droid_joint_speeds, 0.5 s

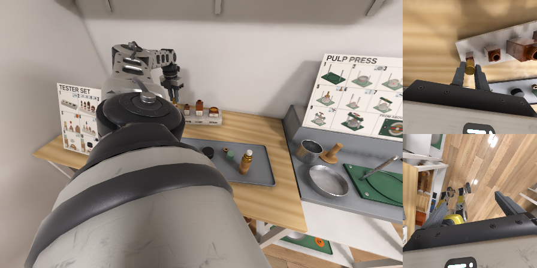R joints -4 122 31 125 -50 91 -135, 292 -279 362, 0 0 -100, 0 -100 0, 110. L joints 70 95 -90 41 106 -79 163, 190 764 132, 0 0 -100, 63 -78 0, 22. Torso joints 476. Base. Head 68 43. Camera 71 76 514, 27 68 -69, 93 -38 0

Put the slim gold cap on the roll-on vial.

[0.00, 0.00, 0.00, 0.00, 0.00, 0.00, 0.00, 0.00, -0.04, -0.02, -0.07, -0.01, 0.09, 0.07, -0.02, 1.00, 0.000, 0.000, 0.000, 0.000, 0.00, 0.00]
